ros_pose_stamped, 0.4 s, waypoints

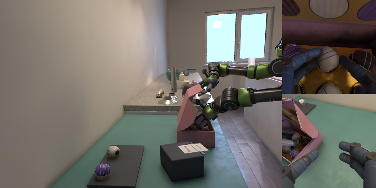R 557 -226 169, 68 49 -54, 58 -81 0, 36, tips 0 -27 145, 12 26 147, -12 26 146. L 594 1 44, 72 2 -69, 0 -100 -3, 32, tips 0 25 145, 12 -23 146, -12 -25 146. Base. Camera 608 979 394, 22 -96 -18, -98 -21 -4
right_pose: {position: {x: 0.5566, y: -0.2264, z: 0.1690}, orientation: {x: -0.837, y: -0.267, z: -0.455, w: 0.147}}
right_gripper: {position: 0.0358}
right_thumb: {thumb_x: 0.0000, thumb_y: -0.0270, thumb_z: 0.1455}
right_index: {index_x: 0.0115, index_y: 0.0258, index_z: 0.1470}
right_middle: {middle_x: -0.0115, middle_y: 0.0260, middle_z: 0.1464}
left_pose: {position: {x: 0.5941, y: 0.0015, z: 0.0435}, orientation: {x: -0.920, y: 0.004, z: -0.391, w: 0.013}}
left_gripper: {position: 0.0325}
left_thumb: {thumb_x: 0.0000, thumb_y: 0.0254, thumb_z: 0.1447}
left_index: {index_x: 0.0115, index_y: -0.0235, index_z: 0.1461}
left_middle: {middle_x: -0.0115, middle_y: -0.0248, middle_z: 0.1464}
base: {forward: 0.0000, left: 0.0000, turn_left: 0.000}

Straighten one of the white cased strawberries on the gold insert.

right_pose: {position: {x: 0.5572, y: -0.2263, z: 0.1687}, orientation: {x: -0.837, y: -0.267, z: -0.455, w: 0.147}}
right_gripper: {position: 0.0360}
right_thumb: {thumb_x: 0.0000, thumb_y: -0.0270, thumb_z: 0.1454}
right_index: {index_x: 0.0115, index_y: 0.0259, index_z: 0.1469}
right_middle: {middle_x: -0.0115, middle_y: 0.0257, middle_z: 0.1463}
left_pose: {position: {x: 0.6091, y: 0.0059, z: 0.0437}, orientation: {x: -0.920, y: 0.004, z: -0.392, w: 0.012}}
left_gripper: {position: 0.0173}
left_thumb: {thumb_x: 0.0000, thumb_y: 0.0174, thumb_z: 0.1426}
left_index: {index_x: 0.0115, index_y: -0.0172, index_z: 0.1444}
left_middle: {middle_x: -0.0115, middle_y: -0.0180, middle_z: 0.1447}
